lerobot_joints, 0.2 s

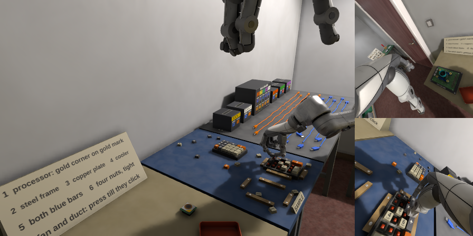R joints -34 16 -12 132 -25 -82 71, 272 -409 42, 0 0 -100, 50 -87 0, 3, tips 17 37 123, 19 64 124, 7 47 73, -11 44 65. L joints 98 46 -63 85 -108 88 -121, 673 48 521, 0 0 -100, -100 0 0, 104, tips 9 10 133, 25 -112 135, 6 -113 135, -11 -113 131. Torso joints 862. Base. Camera 874 288 542, -28 -89 -36, -95 32 -4
{"right_j1.pos": -34.4, "right_j2.pos": 16.3, "right_j3.pos": -12.0, "right_j4.pos": 131.7, "right_j5.pos": -25.4, "right_j6.pos": -82.2, "right_j7.pos": 71.3, "right_grip.pos": 3, "right_thumb_x.pos": 17.3, "right_thumb_y.pos": 36.7, "right_thumb_z.pos": 122.6, "right_index_x.pos": 18.8, "right_index_y.pos": 64.4, "right_index_z.pos": 123.8, "right_middle_x.pos": 7.3, "right_middle_y.pos": 47.1, "right_middle_z.pos": 73.1, "right_ring_x.pos": -10.6, "right_ring_y.pos": 44.4, "right_ring_z.pos": 64.8, "left_j1.pos": 98.0, "left_j2.pos": 45.8, "left_j3.pos": -62.7, "left_j4.pos": 84.8, "left_j5.pos": -108.5, "left_j6.pos": 87.9, "left_j7.pos": -121.1, "left_grip.pos": 100, "left_thumb_x.pos": 8.8, "left_thumb_y.pos": 9.9, "left_thumb_z.pos": 133.1, "left_index_x.pos": 24.9, "left_index_y.pos": -112.5, "left_index_z.pos": 134.8, "left_middle_x.pos": 6.5, "left_middle_y.pos": -112.6, "left_middle_z.pos": 135.3, "left_ring_x.pos": -11.4, "left_ring_y.pos": -113.1, "left_ring_z.pos": 131.3, "t1.pos": 861.7, "forward.pos": 0.0, "left.pos": 0.0, "turn_left.pos": 0.0}

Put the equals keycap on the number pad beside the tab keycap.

{"right_j1.pos": -33.9, "right_j2.pos": 15.7, "right_j3.pos": -12.1, "right_j4.pos": 130.4, "right_j5.pos": -26.3, "right_j6.pos": -82.3, "right_j7.pos": 71.9, "right_grip.pos": 0, "right_thumb_x.pos": 17.3, "right_thumb_y.pos": 41.5, "right_thumb_z.pos": 121.3, "right_index_x.pos": 19.5, "right_index_y.pos": 59.7, "right_index_z.pos": 122.0, "right_middle_x.pos": 7.2, "right_middle_y.pos": 47.2, "right_middle_z.pos": 73.0, "right_ring_x.pos": -10.6, "right_ring_y.pos": 44.4, "right_ring_z.pos": 64.7, "left_j1.pos": 98.0, "left_j2.pos": 45.8, "left_j3.pos": -62.7, "left_j4.pos": 84.8, "left_j5.pos": -108.5, "left_j6.pos": 87.9, "left_j7.pos": -121.1, "left_grip.pos": 100, "left_thumb_x.pos": 8.8, "left_thumb_y.pos": 9.9, "left_thumb_z.pos": 133.1, "left_index_x.pos": 24.9, "left_index_y.pos": -112.5, "left_index_z.pos": 134.8, "left_middle_x.pos": 6.5, "left_middle_y.pos": -112.6, "left_middle_z.pos": 135.3, "left_ring_x.pos": -11.4, "left_ring_y.pos": -113.1, "left_ring_z.pos": 131.3, "t1.pos": 861.7, "forward.pos": 0.0, "left.pos": -0.1, "turn_left.pos": 0.0}
